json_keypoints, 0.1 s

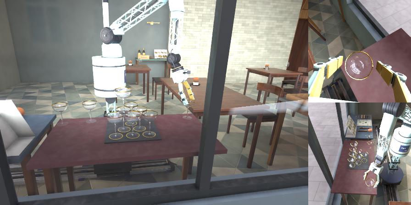R 605 -474 905, 33 -28 -90, -64 -77 0, 130. Base. Camera 90 -1791 1340, 17 93 -31, 98 -17 3
{"arm": {"points": [565.3, -440.5, 1013.5, 653.0, -416.2, 905.2, 557.8, -531.7, 905.7]}, "base": [0.0, 0.0, 0.000]}

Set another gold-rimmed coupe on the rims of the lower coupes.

{"arm": {"points": [565.0, -440.3, 1009.5, 652.8, -416.2, 901.4, 557.7, -531.6, 901.8]}, "base": [-0.1, 0.0, 0.000]}
